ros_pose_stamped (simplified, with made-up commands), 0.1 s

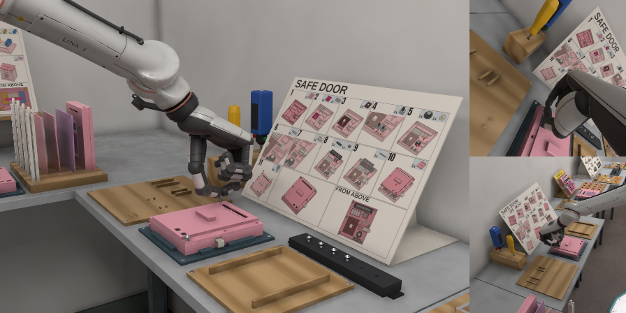R 438 -511 35, -15 -9 -98, 54 -84 -1, 0, tips 24 55 155, 26 77 157, 9 62 100, -14 58 89, -30 56 80. Base. Camera -509 -517 362, 97 -2 -25, -2 -100 1
pose: {position: {x: 0.4383, y: -0.5107, z: 0.0351}, orientation: {x: 0.956, y: 0.282, z: -0.084, w: 0.022}}
gripper: {position: 0.0000}
thumb: {thumb_x: 0.0241, thumb_y: 0.0546, thumb_z: 0.1546}
index: {index_x: 0.0262, index_y: 0.0772, index_z: 0.1570}
middle: {middle_x: 0.0093, middle_y: 0.0620, middle_z: 0.0996}
ring: {ring_x: -0.0139, ring_y: 0.0581, ring_z: 0.0887}
little: {little_x: -0.0304, little_y: 0.0559, little_z: 0.0802}
base: {forward: 0.0000, left: 0.0000, turn_left: 0.000}

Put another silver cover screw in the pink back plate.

pose: {position: {x: 0.4378, y: -0.5105, z: 0.0323}, orientation: {x: 0.955, y: 0.282, z: -0.084, w: 0.023}}
thumb: {thumb_x: 0.0245, thumb_y: 0.0572, thumb_z: 0.1536}
index: {index_x: 0.0265, index_y: 0.0759, index_z: 0.1562}
middle: {middle_x: 0.0089, middle_y: 0.0618, middle_z: 0.1003}
ring: {ring_x: -0.0141, ring_y: 0.0579, ring_z: 0.0889}
little: {little_x: -0.0300, little_y: 0.0559, little_z: 0.0801}
base: {forward: 0.0001, left: 0.0002, turn_left: 0.000}
